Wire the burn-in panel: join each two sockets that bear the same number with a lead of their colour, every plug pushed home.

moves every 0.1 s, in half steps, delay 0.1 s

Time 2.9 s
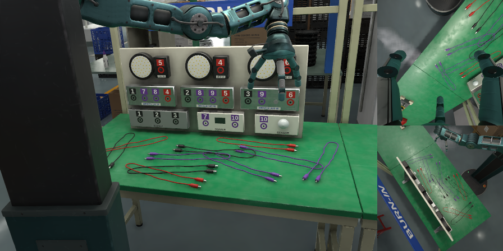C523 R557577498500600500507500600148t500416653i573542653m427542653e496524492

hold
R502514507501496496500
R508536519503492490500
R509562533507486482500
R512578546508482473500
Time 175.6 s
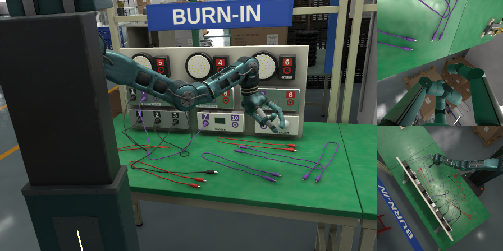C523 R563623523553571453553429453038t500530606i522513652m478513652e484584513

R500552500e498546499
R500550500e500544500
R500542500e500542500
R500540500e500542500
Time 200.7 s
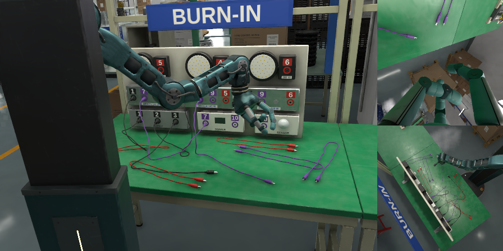C523 R553618512548570447547429448037t500530606i522513653m479512653e475577507

hold
hold
hold
hold
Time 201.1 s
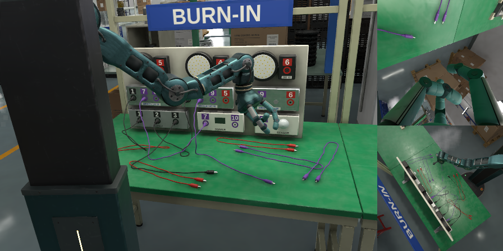C523 R554617512546571447547429447037t500530606i522513653m479512653e476576507

R500504500
R500514500e500514500
R500528500e500530500
R500542500e500542500
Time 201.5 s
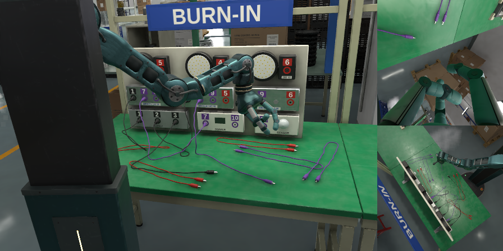C523 R554620512547571447547429447037t500530606i522513653m479512653e476579507

R500550500e498546499
R500554500e498546499
R498550499e498544499
R500540500e500542500
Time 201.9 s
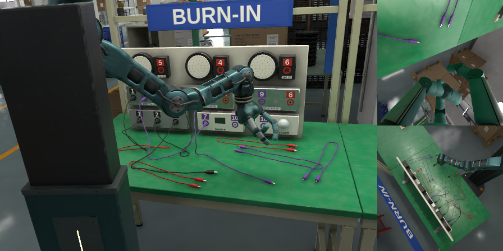C523 R554631512547571447547429447037t500530606i522513653m479512653e476588507

R500540500e500542500
R499542502e500542500
R499542502e500542500
R500540500e500542500
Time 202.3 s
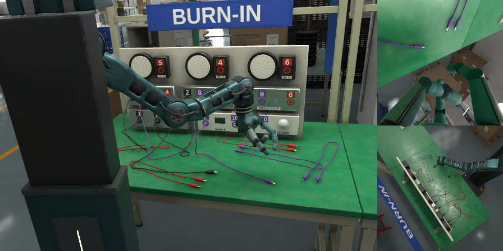C523 R554640512547571447547429447037t500530606i522513653m479512653e476597507

R500540500e500542500
R500532500e500540500
R500520500e502532501
hold
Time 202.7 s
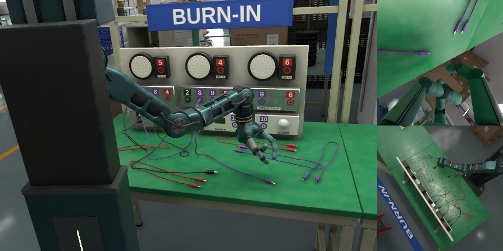C523 R554647512547571447547429447037t500530606i522513653m479512653e476604507

hold
hold
hold
hold
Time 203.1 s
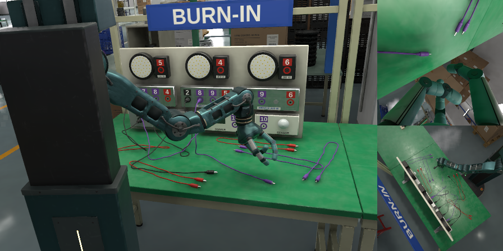C523 R554647512547571447547429447037t500530606i522513653m479512653e476606507

R500518500
R500534500
R498538499
R500532500
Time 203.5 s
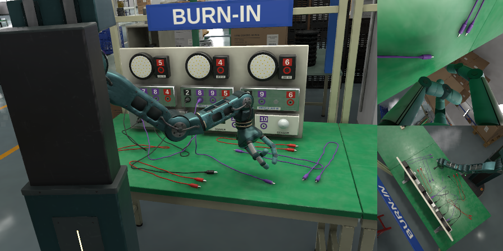C523 R554653512547571446547429447037t500530606i522513653m479512653e475606507

R500524500
R500514500
hold
hold
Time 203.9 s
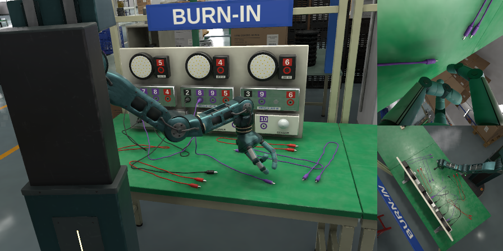C523 R554656512547571447547429447037t500530606i522513653m479512653e475607506

hold
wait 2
R496512502500492500500
R493526502500484500500
R490538502500482500500
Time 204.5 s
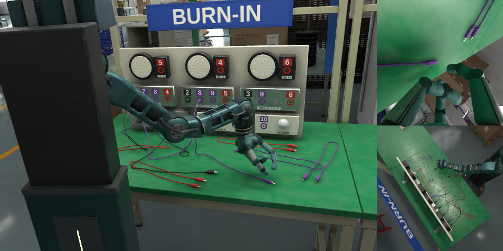C523 R554659512549571449550429450037t500530606i522513653m479512653e473608506

R492540501500482500500
R494538501500486500500
R497530500
R500520500
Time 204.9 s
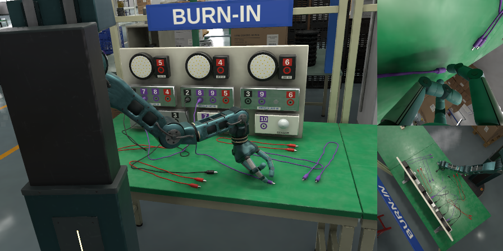C523 R553666512554571454554429455037t500530606i522513653m479512653e471611504

R500512500
hold
R500502500
hold
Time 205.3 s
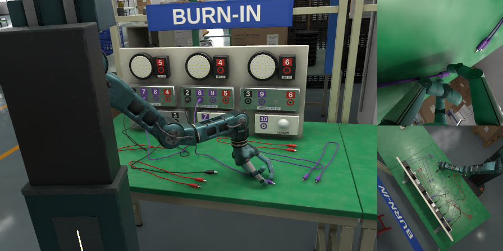C523 R552668512554571454554429455037t500530606i522513653m479512653e471611504

hold
hold
hold
Ri495497500m504497500
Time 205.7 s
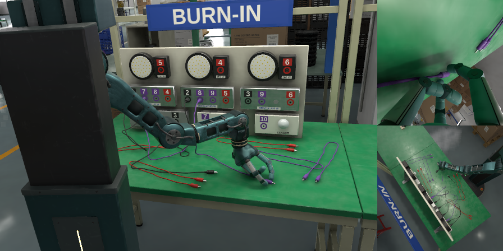C523 R553668512554571454554429455037t500530606i522513653m479512653e471611504

Ri482490494m518490494
Ri478487487m522487487
Ri478487486m522487486
Ri479488485m521488485
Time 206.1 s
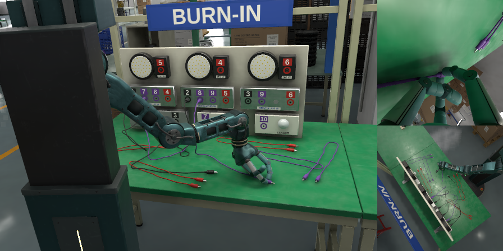C523 R553668512554570454554429455021t500530606i511506649m489506649e471611504

Ri479488484m521488484
hold
hold
hold
R498490499
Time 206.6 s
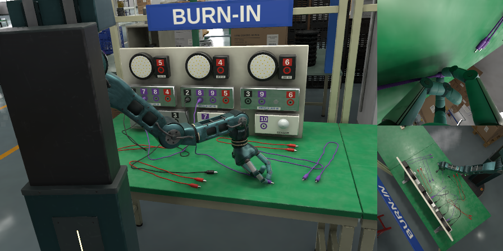C523 R553668512554570454554429455020t500530606i511506649m489506649e471611504

R498474499
R500450500
R500438500
R500456500
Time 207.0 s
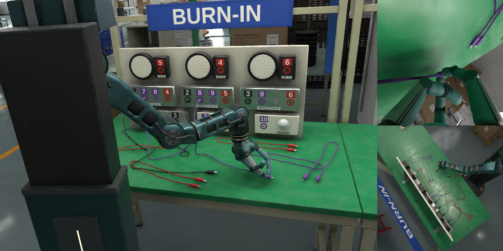C523 R552659512554571454554429455020t500530606i511506649m489506649e471611504

R500484500
hold
hold
hold
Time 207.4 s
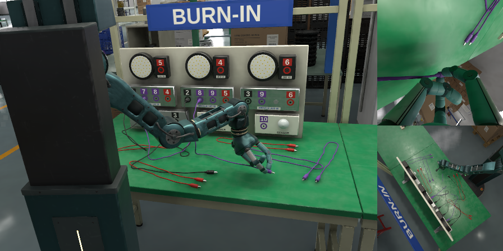C523 R552657512554571454554429455020t500530606i511506649m489506649e471611504

R500496500
R500486500e498488499
R500474500e498474499
R500462500e498462499
R498454499e498458499
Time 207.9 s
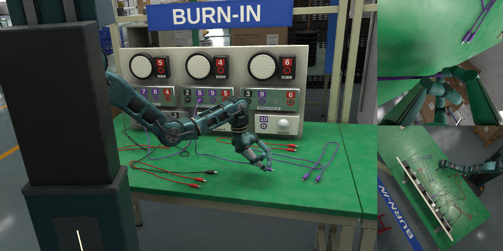C523 R553653512554571454554429455020t500530606i511506649m489506649e471606504

R500448500e500456500
R500454500e500458500
R500458500e500460500
R500460500e498460499
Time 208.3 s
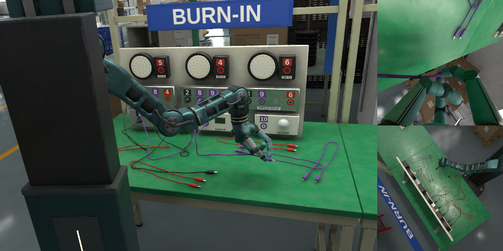C523 R553644512554571454554429455020t500530606i511506649m489506649e471599504

R500458500e498460499
R500462500e498460499
R500462500e498460499
R500462500e498460499
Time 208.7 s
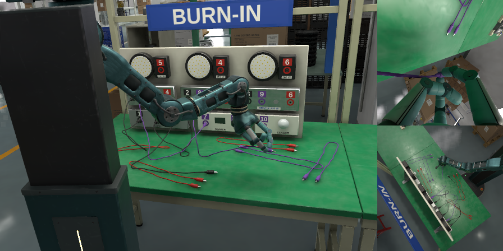C523 R553634512554571454554429455020t500530606i511506649m489506649e471589504

R500458500e498460499
R500458500e498460499
R500460500e498460499
R500462500e498460499
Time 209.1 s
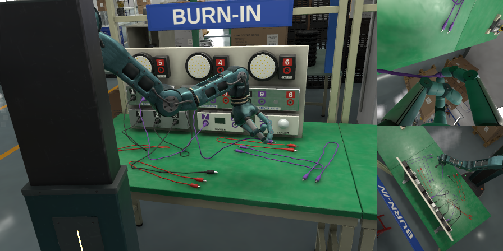C523 R553625512554571454554429455020t500530606i511506649m489506649e471580504

R500466500e498462499
R500476500e497466497
Re497482497
hold
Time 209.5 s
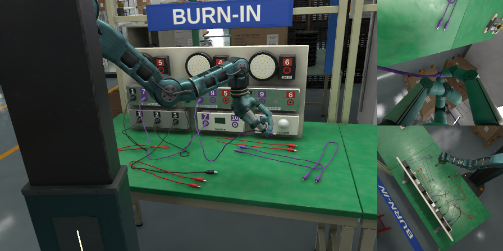C523 R553620512554571454554429455020t500530606i511506649m489506649e471574504

hold
R499498502
hold
R496496502501498498500
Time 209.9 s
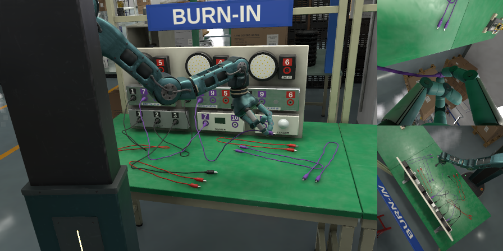C523 R552620512554571454554429455020t500530606i511506649m489506649e471574504

R483484515502494494500
R465470531503488490500
R447456547504482485500
R435448558505478481500
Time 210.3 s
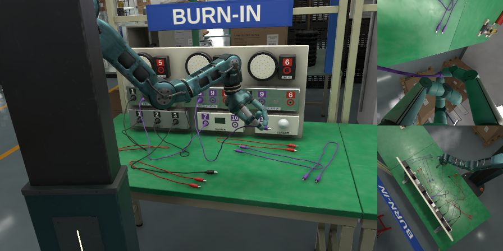C523 R548615517560569459553427456020t500530606i511506649m489506649e466577504

R430444565506476479500
R430444562509476479500
R433444561511476480500
R433444561509474482500
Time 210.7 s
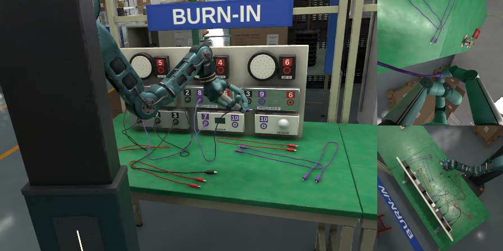C523 R533603531576560475549422461020t500530606i511506649m489506649e452584504

R434444563509474482500
R433444561512474482500
R433444561514474483500
R433444561514472483500
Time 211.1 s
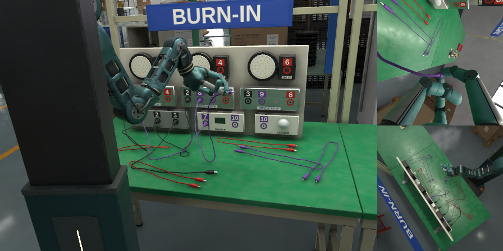C523 R518589546587549498545419464020t500530606i511506649m489506649e440588503

R436444561513472484500
R436444561514472486500
R434446563514472486500
R434450563516470487500
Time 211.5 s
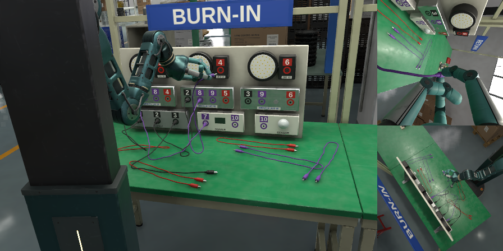C523 R503577560590538521544417465020t500530606i511506649m489506649e435589504

R430462565512466492500
R426482566505462497500
R426512564496460502500
R427536559488458506500
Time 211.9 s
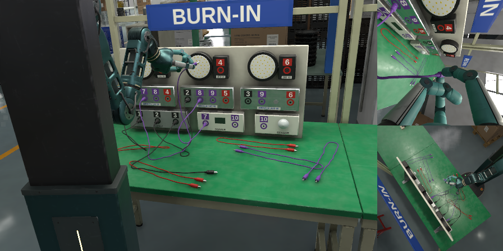C523 R488573575582534546549417474020t500530606i511506649m489506649e431590505

R431554555481458508500
R435564553477458507500
R436566551475458506500
R436566551475458506500
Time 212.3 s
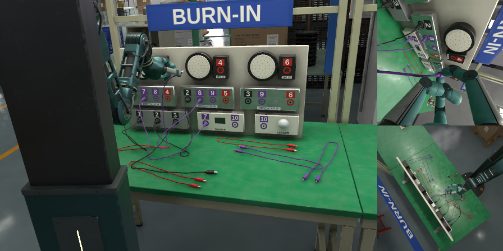C523 R473586586564546562557418503020t500530606i511506649m489506649e429590506

R436566551475456503500
R437566552473456499500
R436566554474456497500
R436566554474456494500
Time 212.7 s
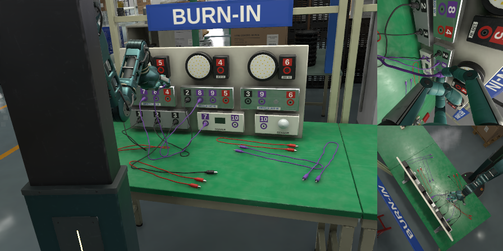C523 R459601598543559569550421536020t500530606i511506649m489506649e428588511

R438564555475454493500
R439562556478454490500
R450556560480460489500
R463546562483468492500
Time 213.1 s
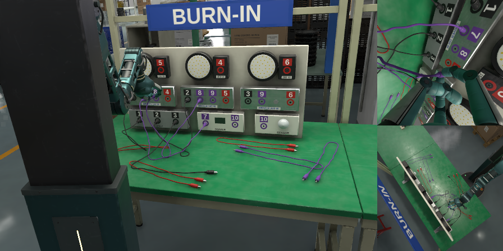C523 R447613608527567569531426560020t500530606i511506649m489506649e427586517

R485528560491480495500
R500512551497490497500
R507502536498496499500
R507500521
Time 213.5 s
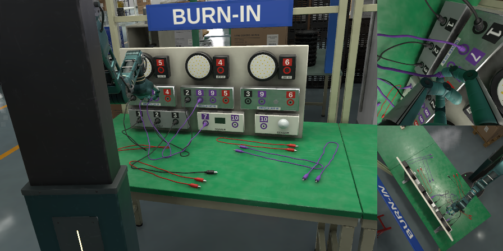C523 R444619621520571568520429568020t500530606i511506649m489506649e427579530

hold
R500500500
hold
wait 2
R501506506497500500500
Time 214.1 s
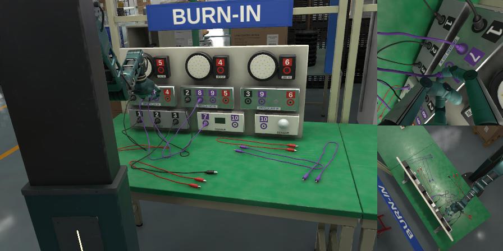C523 R444619622520571568520429568020t500530606i511506649m489506649e427578531

R498512512496498502500
R497516513493498502500
R498516512493498502500
R498510509
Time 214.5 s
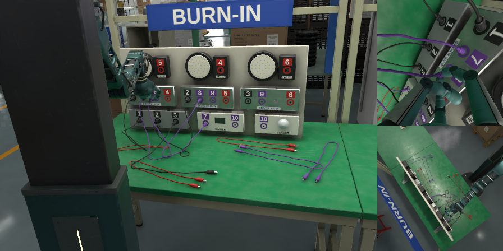C523 R444621624519573566520432570020t500530606i511506649m489506649e428576534

R499506507497498500500
R499504504
R501500506
R502500507
